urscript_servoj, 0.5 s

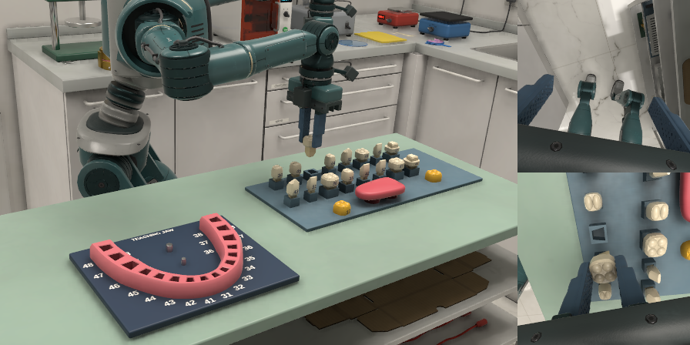R joints 93 80 -86 117 -86 96 0, 371 -368 105, 0 0 -100, 60 -80 0, 27. L joints 99 32 -85 98 -81 99 -113, 454 112 159, 0 0 -100, 0 -100 0, 110. Torso joints 361. Base. Camera 156 -1612 560, 8 92 -39, 100 -7 5
servoj([1.6180, 1.4050, -1.4959, 2.0482, -1.5091, 1.6754, -0.0012]) # right
rq_move(193) # right
servoj([1.7214, 0.5608, -1.4779, 1.7123, -1.4189, 1.7224, -1.9721]) # left
rq_move(0) # left
set_torso([0.361])
set_base([0.000, 0.000, 0.0000])

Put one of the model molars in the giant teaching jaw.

servoj([1.6181, 1.6603, -1.4518, 2.0962, -1.4875, 1.7252, -0.5806]) # right
rq_move(252) # right
set_base([0.000, 0.000, 0.0002])
